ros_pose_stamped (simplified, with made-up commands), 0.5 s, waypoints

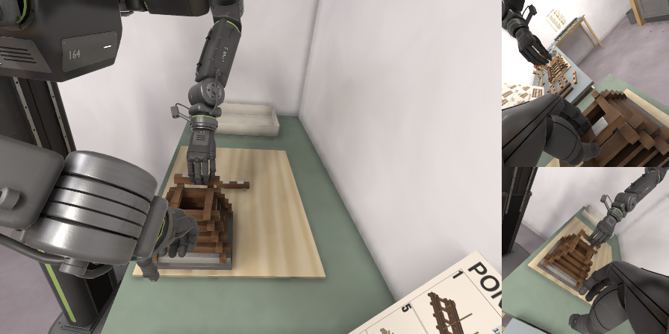R 424 -380 241, 0 0 -100, 0 100 0, 28, tips 13 19 105, 18 60 106, 3 59 105, -11 60 102, -23 61 92. L 383 -81 179, 0 0 -100, -13 99 0, 13, tips 13 -25 105, 18 -50 106, 3 -51 105, -11 -50 103, -23 -46 92. Base. Camera 557 -619 556, -7 85 -52, 99 13 8
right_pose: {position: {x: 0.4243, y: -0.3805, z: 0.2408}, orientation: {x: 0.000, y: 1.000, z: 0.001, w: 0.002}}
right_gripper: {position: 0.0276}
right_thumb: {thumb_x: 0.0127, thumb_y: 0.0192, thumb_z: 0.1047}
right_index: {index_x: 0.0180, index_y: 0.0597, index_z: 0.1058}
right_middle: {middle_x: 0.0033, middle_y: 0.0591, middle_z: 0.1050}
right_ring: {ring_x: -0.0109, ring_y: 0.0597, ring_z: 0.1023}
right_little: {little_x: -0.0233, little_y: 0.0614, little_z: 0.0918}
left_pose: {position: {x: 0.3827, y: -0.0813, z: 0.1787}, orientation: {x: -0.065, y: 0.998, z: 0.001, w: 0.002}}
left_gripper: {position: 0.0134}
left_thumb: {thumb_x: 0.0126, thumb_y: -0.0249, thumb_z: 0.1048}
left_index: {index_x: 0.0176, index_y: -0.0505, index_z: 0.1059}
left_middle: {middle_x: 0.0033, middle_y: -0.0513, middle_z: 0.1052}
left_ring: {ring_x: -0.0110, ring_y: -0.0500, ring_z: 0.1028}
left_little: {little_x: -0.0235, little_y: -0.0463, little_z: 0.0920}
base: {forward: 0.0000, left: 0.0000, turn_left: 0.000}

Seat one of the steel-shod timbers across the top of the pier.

right_pose: {position: {x: 0.4245, y: -0.3794, z: 0.2412}, orientation: {x: 0.000, y: 1.000, z: 0.000, w: 0.002}}
right_gripper: {position: 0.0273}
right_thumb: {thumb_x: 0.0129, thumb_y: 0.0199, thumb_z: 0.1047}
right_middle: {middle_x: 0.0033, middle_y: 0.0593, middle_z: 0.1058}
right_ring: {ring_x: -0.0109, ring_y: 0.0598, ring_z: 0.1023}
right_little: {little_x: -0.0233, little_y: 0.0607, little_z: 0.0918}
left_pose: {position: {x: 0.3786, y: -0.0886, z: 0.1765}, orientation: {x: -0.050, y: 0.999, z: -0.003, w: 0.001}}
left_gripper: {position: 0.0000}
left_thumb: {thumb_x: 0.0121, thumb_y: -0.0292, thumb_z: 0.1038}
left_index: {index_x: 0.0173, index_y: -0.0478, index_z: 0.1055}
left_middle: {middle_x: 0.0033, middle_y: -0.0511, middle_z: 0.1055}
left_ring: {ring_x: -0.0104, ring_y: -0.0484, ring_z: 0.1022}
left_little: {little_x: -0.0235, little_y: -0.0462, little_z: 0.0920}
base: {forward: -0.0001, left: -0.0001, turn_left: 0.000}
